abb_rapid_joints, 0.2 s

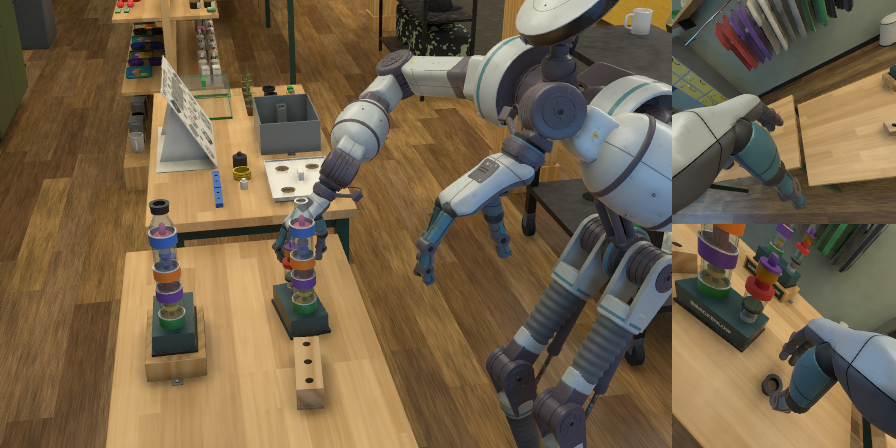R joints 42 80 -42 126 34 -51 58, 569 -387 59, 1 -1 -100, 100 2 1, 62, tips 21 17 153, 34 99 155, 9 99 155. L joints 102 75 -44 110 77 -89 30, 662 458 503, 1 0 -100, -100 0 -1, 119, tips 22 14 152, 30 -130 154, 6 -130 154. Torso joints 450. Base. Camera 1311 1374 1123, -38 -81 -45, -90 43 -1
T_ROB_R: MoveAbsJ [42.2,79.9,-42.4,125.8,33.7,-51.1,58.0], vmax, fine, tool0;
T_ROB_R: g_MoveTo 61.6;
T_ROB_R: Set_thumb [21.2,16.9,153.1];
T_ROB_R: Set_index [33.5,98.8,154.7];
T_ROB_R: Set_middle [9.0,99.0,154.5];
T_ROB_L: MoveAbsJ [102.0,75.1,-44.4,109.8,77.3,-89.2,29.6], vmax, fine, tool0;
T_ROB_L: g_MoveTo 119.0;
T_ROB_L: Set_thumb [21.5,13.6,151.9];
T_ROB_L: Set_index [29.9,-129.6,153.6];
T_ROB_L: Set_middle [5.8,-130.1,154.5];
Set_torso [449.9];
Set_base [0.0,0.0,0.0];

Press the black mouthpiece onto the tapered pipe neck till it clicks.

T_ROB_R: MoveAbsJ [43.8,79.8,-45.2,125.0,32.7,-50.0,59.4], vmax, fine, tool0;
T_ROB_R: g_MoveTo 62.4;
T_ROB_R: Set_thumb [21.3,16.7,153.1];
T_ROB_R: Set_index [33.6,99.0,154.7];
T_ROB_R: Set_middle [9.0,98.8,154.5];
Set_base [-0.1,-0.1,0.0];
